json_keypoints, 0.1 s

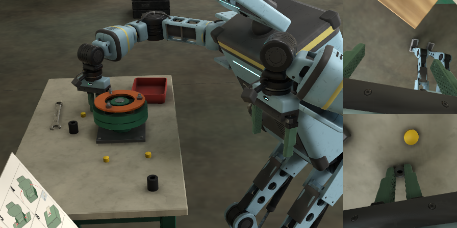R 529 -434 14, 0 0 -100, 70 -71 0, 16. L 361 393 250, 0 0 -100, 0 -100 0, 110. Base. Camera 993 1224 817, -38 -82 -44, -90 43 -2
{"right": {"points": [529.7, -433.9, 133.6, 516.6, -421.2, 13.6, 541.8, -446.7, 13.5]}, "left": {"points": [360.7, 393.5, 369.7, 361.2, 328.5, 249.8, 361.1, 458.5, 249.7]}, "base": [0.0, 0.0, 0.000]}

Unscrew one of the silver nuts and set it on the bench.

{"right": {"points": [529.9, -433.9, 131.6, 511.7, -416.2, 11.7, 546.7, -451.6, 11.5]}, "left": {"points": [360.8, 393.0, 369.7, 361.3, 328.0, 249.7, 361.2, 458.0, 249.7]}}
